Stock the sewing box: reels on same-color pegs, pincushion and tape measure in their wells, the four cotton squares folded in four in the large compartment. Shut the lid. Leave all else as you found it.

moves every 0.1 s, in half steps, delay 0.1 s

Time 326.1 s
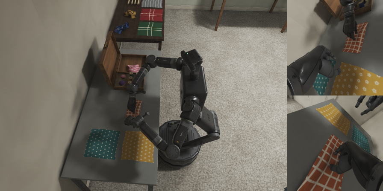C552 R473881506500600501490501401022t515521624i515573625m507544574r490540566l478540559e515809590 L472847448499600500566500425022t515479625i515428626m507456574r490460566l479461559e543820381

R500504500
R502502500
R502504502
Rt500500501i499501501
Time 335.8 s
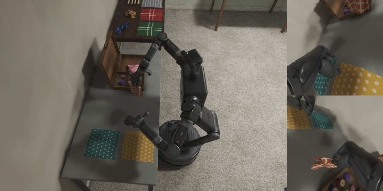C552 R480827537500600500415500448000t513539625i517552626m507545563r490543556l478542551e540769620 L472847449499600500566500425022t515479625i515428626m507456574r490460566l479461559e543820381

R510488561500514500500
R510488561500514500500
R510488561502516500500e543500528
R508490562502516498500
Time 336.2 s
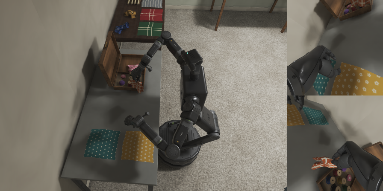C552 R482825551500600500409500458000t513539625i517552626m507545563r490543556l478542551e549770627 L472847449499600500566500425022t515479625i515428626m507456574r490460566l479461559e543820381

R508492562500514498500
R508494562500512498500
R506494564500512500500
R506496564502514500500
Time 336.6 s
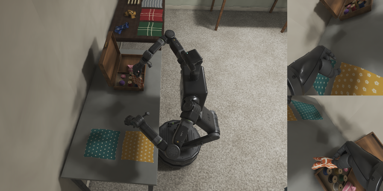C552 R483824564501600500406501467000t513539625i517552626m507545563r490543556l478542551e557773632 L472847449499600500566500425022t515479625i515428626m507456574r490460566l479461559e543820381

R506498566502514500500
R506500564500512498500
R504500564500510498500
R504500564502512498500e538510514
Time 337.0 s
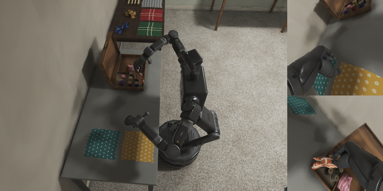C552 R484824575501600499403501475000t513539625i517552626m507545563r490543556l478542551e566777636 L472847449499600500566500425022t515479625i515428626m507456574r490460566l479461559e543820381

R504498566502512498500
R506498564500512498500
R506500564500512500500
R504500564502512500500
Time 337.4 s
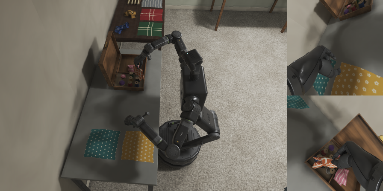C552 R485824589503600499401503483000t513539625i517552626m507545563r490543556l478542551e573781639 L472847449499600500566500425022t515479625i515428626m507456574r490460566l479461559e543820381

R504500566502512498500
R504500564500510498500
R504500562500510498500
R506500564502512498500
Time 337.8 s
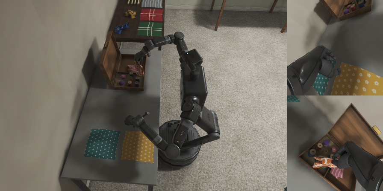C552 R486824602503600499400503491000t513539625i517552626m507545563r490543556l478542551e579784640 L472847449499600500566500425022t515479625i515428626m507456574r490460566l479461559e543820381

R506500564502512500500
R504498564502512500500
R504498564500512498500
R504498562500512498500
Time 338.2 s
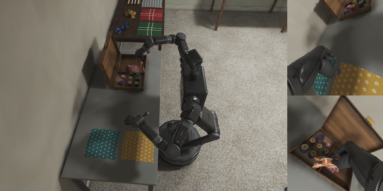C552 R487824616504600500400504499000t513539625i517552626m507545563r490543556l478542551e583787641 L472847449499600500566500425022t515479625i515428626m507456574r490460566l479461559e543820381

R503500554500510500500
R502500546502508500500
R503498532502506500500
R502498520
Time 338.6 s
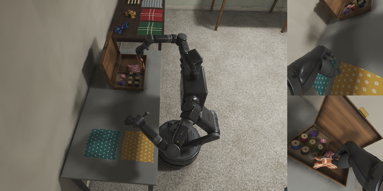C552 R488825626505600499400505506000t513539625i517552626m507545563r490543556l478542551e585788641 L472847449499600500566500425022t515479625i515428626m507456574r490460566l479461559e543820381

R501498506500502500500
R500498500
hold
hold
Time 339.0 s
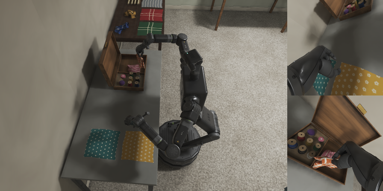C552 R488825628505600499400505507000t513539625i517552626m507545563r490543556l478542551e585788641 L472847449499600500566500425022t515479625i515428626m507456574r490460566l479461559e543820381

hold
hold
R500498496
hold
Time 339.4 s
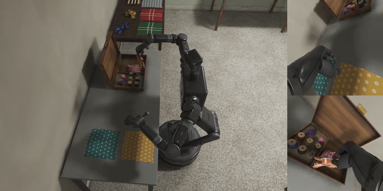C552 R488825628505600499400505507000t513539625i517552626m507545563r490543556l478542551e585788641 L472847449499600500566500425022t515479625i515428626m507456574r490460566l479461559e543820381

hold
hold
hold
B500497500
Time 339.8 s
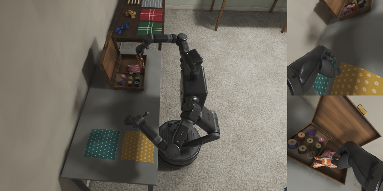C552 R488825628505600499400505507000t513539625i517552626m507545563r490543556l478542551e585788641 L472847449499600500566500425022t515479625i515428626m507456574r490460566l479461559e543820381

B500487500
B500473500
B500459501
B500451501
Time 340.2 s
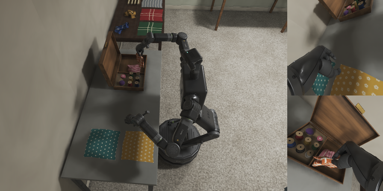C552 R488824636505600500400505507000t513539625i517552626m507545563r490543556l478542551e586788651 L473847457499600500566501425022t515479625i515428626m507456574r490460566l479461559e544820391

B501448501
B501452500
B500460501
B500474500
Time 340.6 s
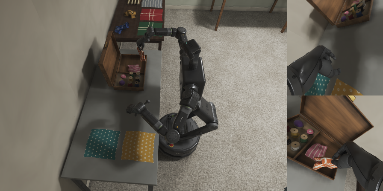C552 R489825660505600499400505507000t513539625i517552626m507545563r490543556l478542551e587788671 L475847481499600499566500425022t515479625i515428626m507456574r490460566l479461559e546820410

B500489500
L499500490502500500500
hold
L500500498
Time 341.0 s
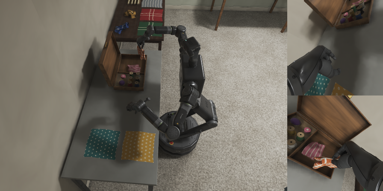C552 R489824659505600500400505507000t513539625i517552626m507545563r490543556l478542551e587788673 L475847480500600500566500425022t515479625i515428626m507456574r490460566l479461559e546820413

hold
hold
hold
hold
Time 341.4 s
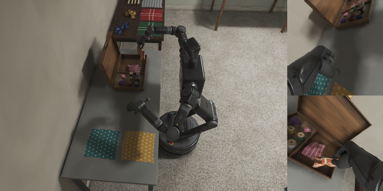C552 R489825660505600499400505507000t513539625i517552626m507545563r490543556l478542551e587788673 L475847481499600500566500425022t515479625i515428626m507456574r490460566l479461559e546820413

hold
hold
hold
R500502502
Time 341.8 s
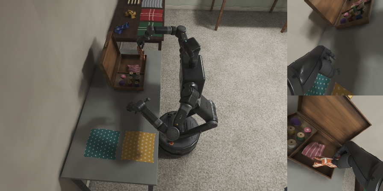C552 R489825660505600499400505507000t513539625i517552626m507545563r490543556l478542551e587788674 L475847481499600500566500425022t515479625i515428626m507456574r490460566l479461559e546820413

R503506506
R503514510500500498500
R503520514
R504526518500500498500
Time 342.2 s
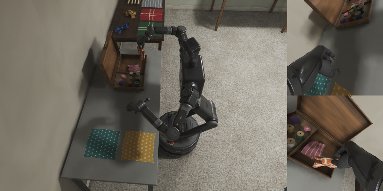C552 R490828662506600499400506507000t513539625i517552626m507545563r490543556l478542551e587789674 L475847481499600500566500425022t515479625i515428626m507456574r490460566l479461559e546820413

R504530522500500498500
R504532522500500496500
R504532522
R506534522502500496500
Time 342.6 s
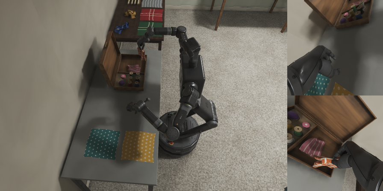C552 R491834667508600499401508507000t513539625i517552626m507545563r490543556l478542551e588790674 L475847481500600500566500425022t515479625i515428626m507456574r490460566l479461559e546820413

R504530522
R504526520
R504522516500500498500
R503516510
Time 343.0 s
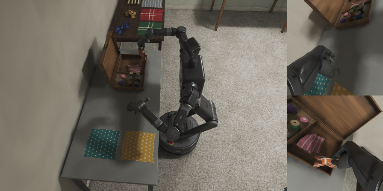C552 R492840671510600499401510507000t513539625i517552626m507545563r490543556l478542551e589791674 L475847481500600500566500425022t515479625i515428626m507456574r490460566l479461559e546820413

R502510504
hold
R500498500
hold
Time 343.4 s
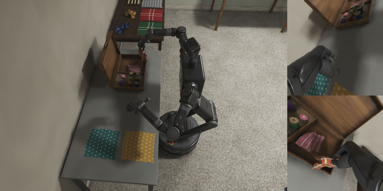C552 R492842672510599499401510507000t513539625i517552626m507545563r490543556l478542551e589791674 L475847481500600500566500425022t515479625i515428626m507456574r490460566l479461559e546820413

hold
hold
hold
hold
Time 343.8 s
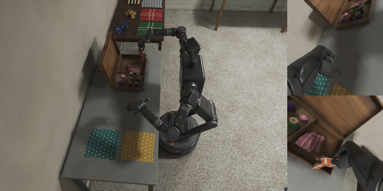C552 R492842672510599499401510507000t513539625i517552626m507545563r490543556l478542551e589791674 L475847481500600500566500425022t515479625i515428626m507456574r490460566l479461559e546820413

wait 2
R502498498500502500500
R500498498502506500500
R500500498502510500500
R498500498502512500500
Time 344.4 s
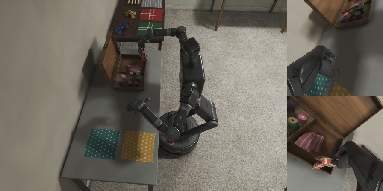C552 R492842672510599500401510511000t513539625i517552626m507545563r490543556l478542551e589791674 L475847481499600500566500425022t515479625i515428626m507456574r490460566l479461559e546820413

R500500498502514500500
R498498498502516502500
R498500498502518502500
R498500498502518500500
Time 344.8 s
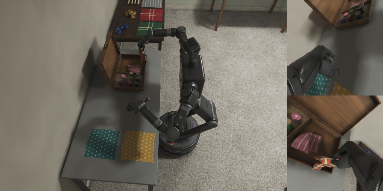C552 R491842672510600500403509522000t513539625i517552626m507545563r490543556l478542551e588791674 L475847481500600500566500425022t515479625i515428626m507456574r490460566l479461559e546820413

R498500498502520500500
R498500498502520500500
R498500496502518500500
R500500496502518500500
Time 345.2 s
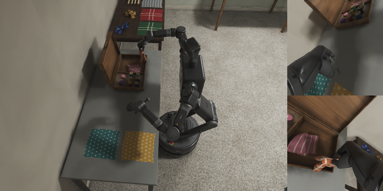C552 R491843672510600499407509535000t513539625i517552626m507545563r490543556l478542551e587791674 L475847481500600500566500425022t515479625i515428626m507456574r490460566l479461559e546820413

R500500498502518500500
R498500498502518502500
R498500498502518502500
R498500498502518500500
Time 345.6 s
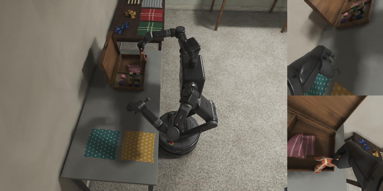C552 R490843671509600499412508547000t513539625i517552626m507545563r490543556l478542551e586790674 L475847481500600500566500425022t515479625i515428626m507456574r490460566l479461559e546820413

R498506496502518500500
R498512496502516500500
R500522498502512498500
R500530500502510496500
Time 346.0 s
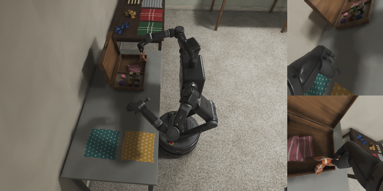C552 R490847671510599500418508557000t513539625i517552626m507545563r490543556l478542551e583790673 L475847481500600500566500425022t515479625i515428626m507456574r490460566l479461559e546820413

R496534500
R490534499500504496500e478494498
R484530500499502494500e470490497
R480528500499500494500e461490496
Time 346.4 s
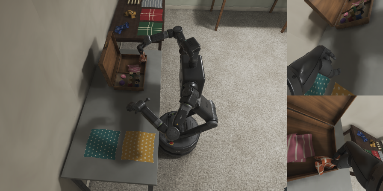C552 R487854671514599499420511559000t513539625i517552626m507545563r490543556l478542551e578789673 L475847481499600500566500425022t515479625i515428626m507456574r490460566l479461559e546820413

R476528500499500494500e461492494
R476526500499500494500
R476524500499500492500
R476524500501500492500
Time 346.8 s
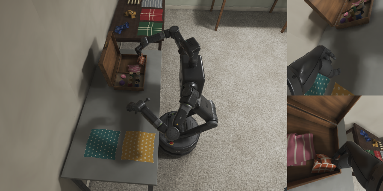C552 R483859672518598498421515559000t513539625i517552626m507545563r490543556l478542551e570788671 L475847481500600500566500425022t515479625i515428626m507456574r490460566l479461559e546820413

R476524500501500492500
R476524500499500492500
R476524500499500492500
R474524500499500492500
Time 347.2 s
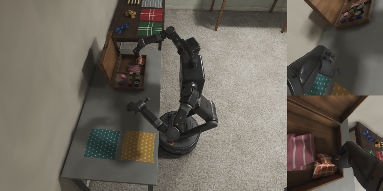C552 R478865672524597498422521559000t513539625i517552626m507545563r490543556l478542551e561788668 L475847481500600500566500425022t515479625i515428626m507456574r490460566l479461559e546820413

R476524500501500492500
R476524500499500492500
R476522500499500492500
R474520500499500492500
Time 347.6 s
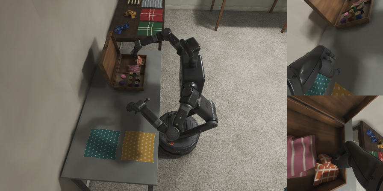C552 R473870672530595497423526559000t513539625i517552626m507545563r490543556l478542551e552790663 L474847481500600500566500425022t515479625i515428626m507456574r490460566l479461559e546820413

R474520500501500490500
R474518500501500490500
R474516500501500490500
R474516502499500490500
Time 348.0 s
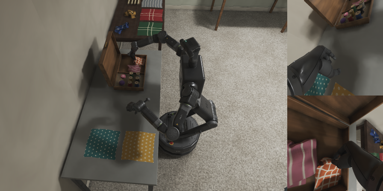C552 R467875673538592498426532559000t513539625i517552626m507545563r490543556l478542551e542793657 L474847481500600500566500425022t515479625i515428626m507456574r490460566l479461559e546820413

R476514502499500492500
R480512500499500494500i506469484
R488506499502500496500
R494504499
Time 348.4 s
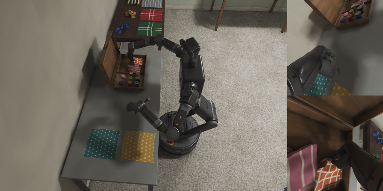C552 R463877673542591497427536558000t513539625i517552626m507545563r490543556l478542551e535797651 L474847481500600500566500425022t515479625i515428626m507456574r490460566l479461559e546820413

R498500500
R500498500500500500500
hold
hold
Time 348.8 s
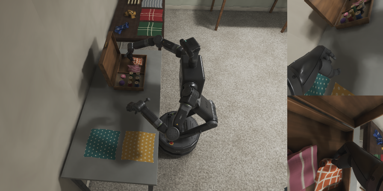C552 R463878673543590497427536559000t513539625i517552626m507545563r490543556l478542551e534798650 L474847481500600500566500425022t515479625i515428626m507456574r490460566l479461559e546820413

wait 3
R502496502
hold
hold
R502498500
hold
hold
R500498500
R498498500
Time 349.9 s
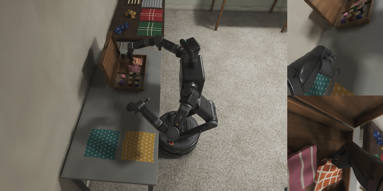C552 R463878673543590497427536559000t513539625i517552626m507545563r490543556l478542551e534798650 L474847481500600500566500425022t515479625i515428626m507456574r490460566l479461559e546820413

R494498499500500502500
R490498499500500504500
R486498499500500504500
R484500502500500504500
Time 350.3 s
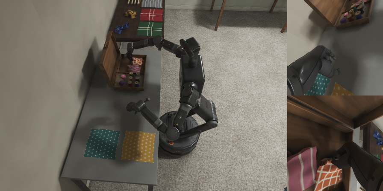C552 R461878673541591497427535559000t513539625i517552626m507545563r490543556l478542551e532799648 L474847481500600500566500425022t515479625i515428626m507456574r490460566l479461559e546820413

R482500502500500504500
R482500502500500504500
R482498500501500506500
R484498502501500506500
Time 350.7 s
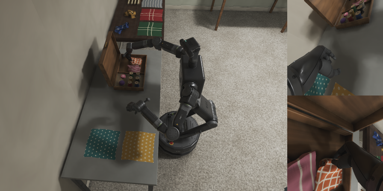C552 R457878674539592497426533559000t513539625i517552626m507545563r490543556l478542551e530801645 L474847481500600500566500425022t515479625i515428626m507456574r490460566l479461559e546820413

R484498502501500506500
R484500500
R484498502500500504500
R486498499
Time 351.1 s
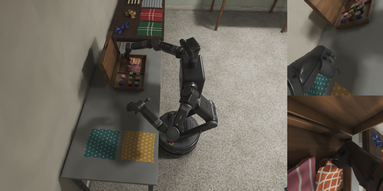C552 R453878674536593498425530559000t513539625i517552626m507545563r490543556l478542551e527803641 L475847481500600500566500425022t515479625i515428626m507456574r490460566l479461559e546820413

R492498501
R496500500500500502500
hold
hold
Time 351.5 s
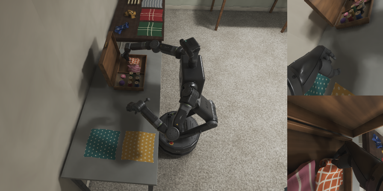C552 R451878674534594498425529559000t513539625i517552626m507545563r490543556l478542551e526804639 L474847481500600500566500425022t515479625i515428626m507456574r490460566l479461559e546820413

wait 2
R500496500500500502500
hold
R498496500500500504500
R494498499501500506500
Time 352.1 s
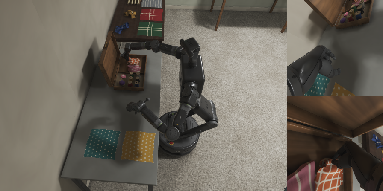C552 R451878674533594498424528559000t513539625i517552626m507545563r490543556l478542551e526804639 L474847481500600500566500425022t515479625i515428626m507456574r490460566l479461559e546820413

R492498501501500508500
R492498501501500508500
R492498501501500510500
R490496499501500510500
